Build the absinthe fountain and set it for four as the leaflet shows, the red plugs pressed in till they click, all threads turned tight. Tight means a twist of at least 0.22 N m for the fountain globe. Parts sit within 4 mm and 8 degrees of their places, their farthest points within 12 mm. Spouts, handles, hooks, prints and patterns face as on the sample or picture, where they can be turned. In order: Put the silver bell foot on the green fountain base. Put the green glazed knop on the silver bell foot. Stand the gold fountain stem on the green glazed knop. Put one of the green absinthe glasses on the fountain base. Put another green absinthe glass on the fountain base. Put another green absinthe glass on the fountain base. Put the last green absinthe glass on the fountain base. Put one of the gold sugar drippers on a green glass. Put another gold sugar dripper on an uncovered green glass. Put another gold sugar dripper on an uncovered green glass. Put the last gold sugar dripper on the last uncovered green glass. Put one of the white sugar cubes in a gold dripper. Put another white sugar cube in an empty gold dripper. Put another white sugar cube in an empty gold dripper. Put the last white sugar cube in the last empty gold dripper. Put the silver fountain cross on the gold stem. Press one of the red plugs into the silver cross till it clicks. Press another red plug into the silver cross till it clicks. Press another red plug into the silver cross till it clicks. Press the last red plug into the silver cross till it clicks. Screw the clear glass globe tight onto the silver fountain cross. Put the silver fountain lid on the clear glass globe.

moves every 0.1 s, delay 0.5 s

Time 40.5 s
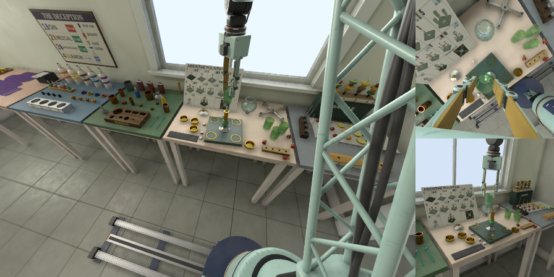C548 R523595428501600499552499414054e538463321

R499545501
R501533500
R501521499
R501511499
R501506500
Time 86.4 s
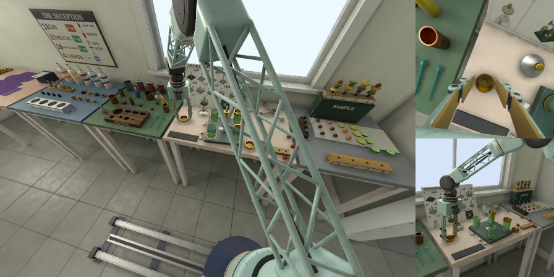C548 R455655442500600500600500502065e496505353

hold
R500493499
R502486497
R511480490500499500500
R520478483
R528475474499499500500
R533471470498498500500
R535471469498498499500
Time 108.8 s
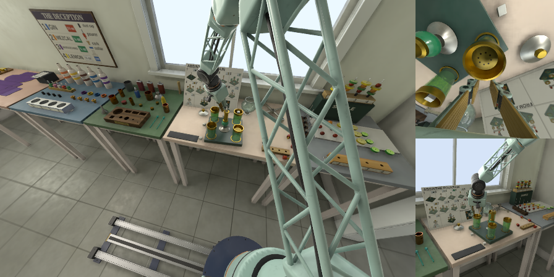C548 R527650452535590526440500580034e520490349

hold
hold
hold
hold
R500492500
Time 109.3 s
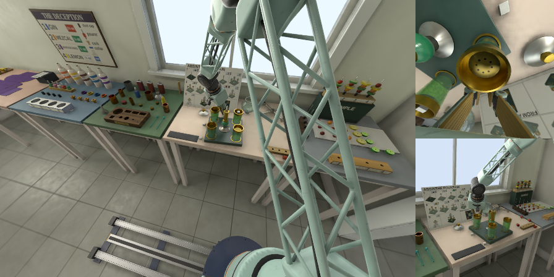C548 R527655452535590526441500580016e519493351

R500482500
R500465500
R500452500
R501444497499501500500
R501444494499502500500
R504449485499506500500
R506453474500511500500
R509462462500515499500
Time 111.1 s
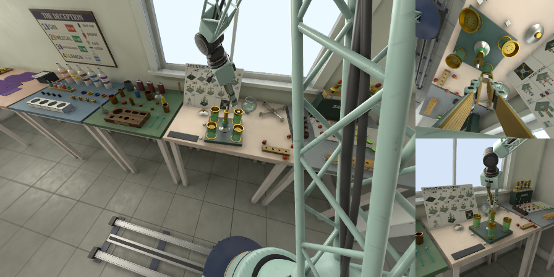C548 R535611420542590512477498597015e526464320

R502513487498506500500
R501510496
R501507499
hold
hold
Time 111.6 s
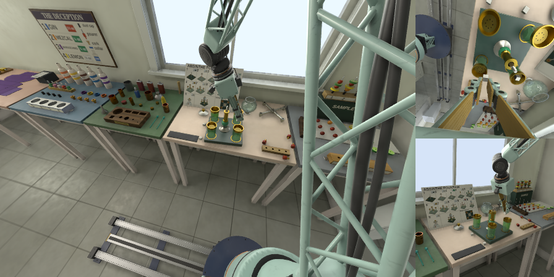C548 R540618396543590497510498599015e528461315

hold
R499501499500501498500
R499504499499501497500
R499509500499500497500
R500514500
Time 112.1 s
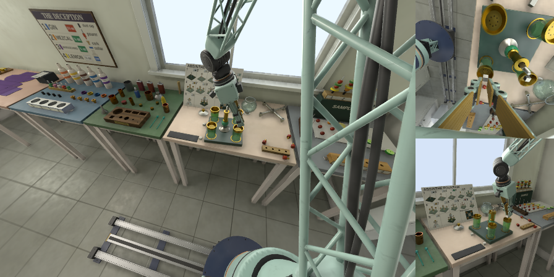C548 R541622393543590494515500599015e528462318

R500515500
R500512500500500500504
R500507500
R500503500
hold
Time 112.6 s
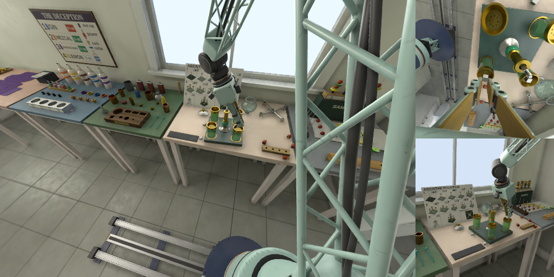C548 R541624392545589493516500599015e526464320

hold
hold
hold
R500492500
R497483500
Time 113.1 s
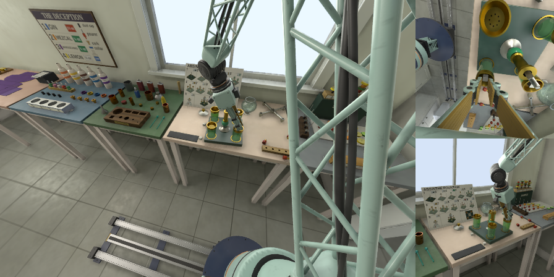C548 R541629392546588492516500599020e525467323

R484479501500502497500
R469482503499504494500
R454490506498506491500
R447495506497508489514
R442500507497509488500
R441500506496508488500
R441500505496508489500
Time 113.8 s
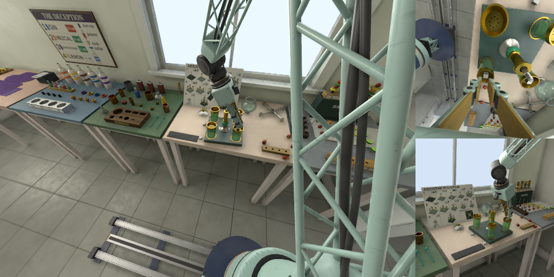C548 R538623393547588492517500599020e524465320

R442502506496508489500
R445506505496508489500
R451514505496507491500
R467530503497505494500
R483544502498503496500
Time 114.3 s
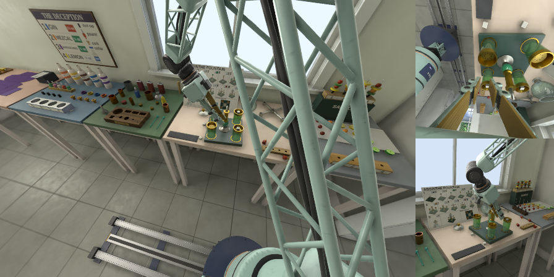C548 R512620395560578482529500596034e503478330

R495552500
R498551500
R500539500
R500526500
R500513500
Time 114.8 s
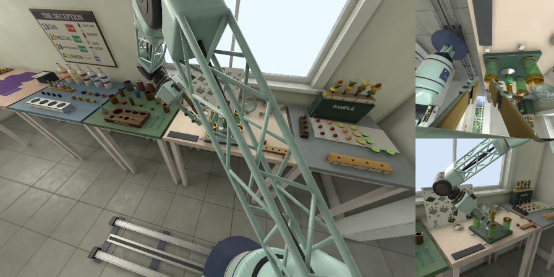C548 R486625398568567470541499591034e481501342

R500507500
hold
hold
hold
R499505501
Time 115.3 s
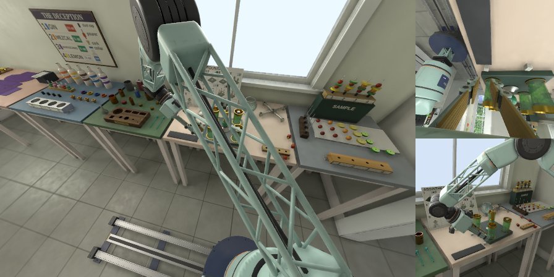C548 R485647398570564468542500591034e475516349

R499511501
R499515501
R500513500500500500479
R500509500
R500505500
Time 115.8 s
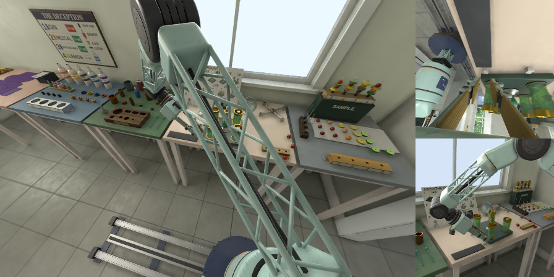C548 R485649398569565469542500591034e475516350

hold
hold
hold
hold
R500492500
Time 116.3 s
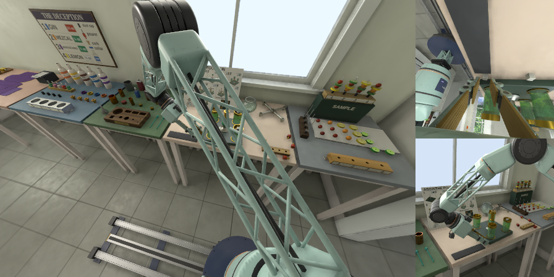C548 R484654398569565468542500591029e474520351

R500483500
R500467500
R501456502
R504448507499498500500
R509449514499497499500
R515455524499495499500
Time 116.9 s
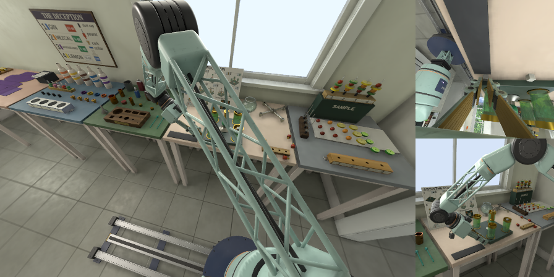C548 R484654398569565469542500591016e474520351

R520462532499494498500
R525475539500492498500
R528485544500490498500
R529494548500489498500
R528499548501489498500
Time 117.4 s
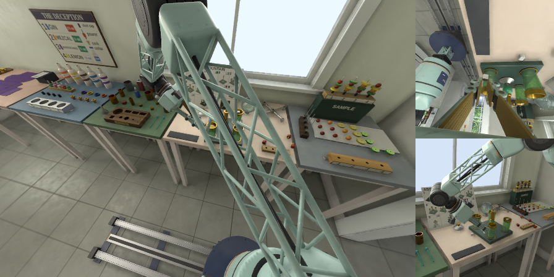C548 R486632401569566471539500592016e480507345

R525501542502490498500
R521502533502491499500
R513505520502493499500
R505509509
R500508503
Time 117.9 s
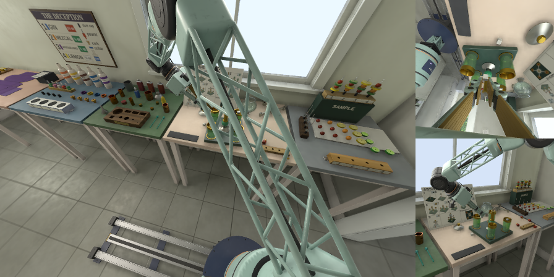C548 R498619421572566479527502596016e487506349

R500506501
R500504500
hold
hold
hold
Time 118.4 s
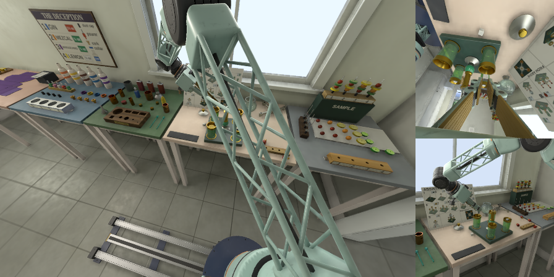C548 R507621435575565487516500599016e491509353

R500504500
R499508500
R499512500
R500513500
R500512500
R500509500500499501510
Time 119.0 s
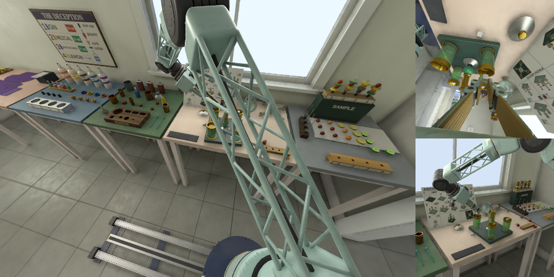C548 R507623436575565488516500599016e490510354

R500505500500499501504
hold
hold
hold
hold
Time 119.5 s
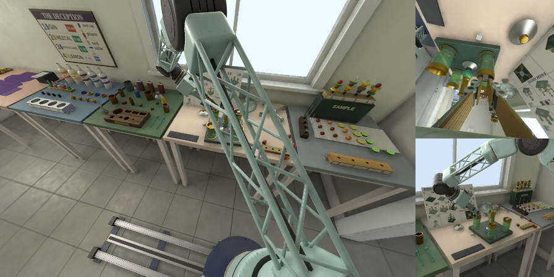C548 R507628436575565488516500599016e489513355

hold
R498493499500501500500
R495486498500503500500
R486479495500507500500
R477477493500512500514
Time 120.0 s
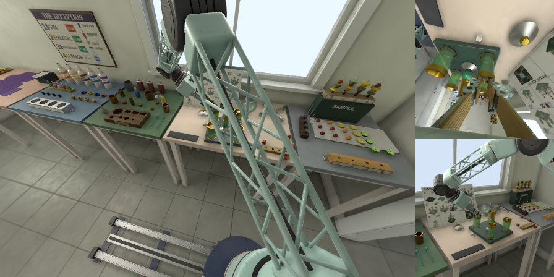C548 R507629436575565489515500599020e489513355

R469477490500517499500
R468481489499518499500
R473499491499516499500
R482518493499512499500
R491540496
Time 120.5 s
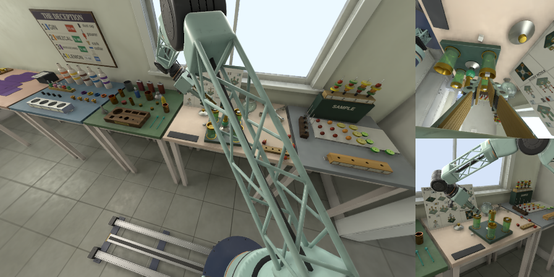C548 R504624435574566486519500598020e489512355

R497552498499503499500
R499556500
R500551500
R500537500500500501500
R500524500
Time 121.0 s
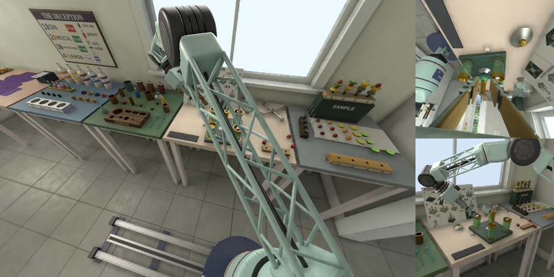C548 R490622430567566467545499589034e485523359

R500513500
R500507500
hold
hold
hold
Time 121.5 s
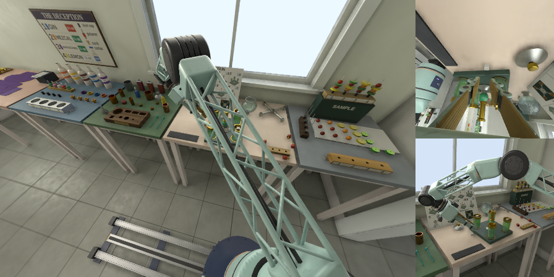C548 R489645429568564465546500589034e482538366

hold
R500506500500499500500
R500511500500497500500
R500514500
R500512500500498500479
